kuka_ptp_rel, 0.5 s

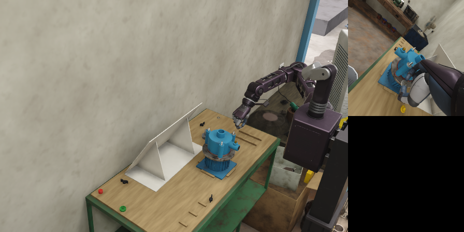R joints 104 54 -108 126 104 -43 -18, 384 -63 197, 1 3 -100, 13 99 3, 8, tips 14 24 91, 15 52 92, 5 37 54, -8 35 49, -18 35 44. Torso joints 744. Base. Camera -232 1379 1238, 48 -69 -54, -80 -60 5

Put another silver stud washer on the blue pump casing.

PTP_REL {A1 -1.56, A2 -19.02, A3 6.08, A4 -23.18, A5 11.91, A6 -5.46, A7 -10.30}
GRIP(0.0)
SET_torso({t1 -1.2})
